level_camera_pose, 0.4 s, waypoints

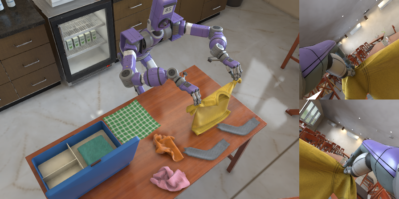R 322 1205 997, 43 73 -53, 47 -68 -56, 0, tips 16 40 125, 22 52 126, 5 49 126, -12 47 122. L 585 1204 1198, 39 73 -56, -41 68 60, 0, tips 17 -37 126, 22 -51 126, 9 -51 126, -12 -47 122. Base. Camera 1486, 3 77 64, 100 -3 0
R580801499543573447547432444000t500500500i500500500m500500500r500500500 L646801549539573444459568560000t500500500i500500500m500500500r500500500 B500500500

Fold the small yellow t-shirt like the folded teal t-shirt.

R573813509541579454553438442000t504534482i497480490m500488493r500501500 L639812559534578447458562566000t503461481i497521490m496511494r500499500
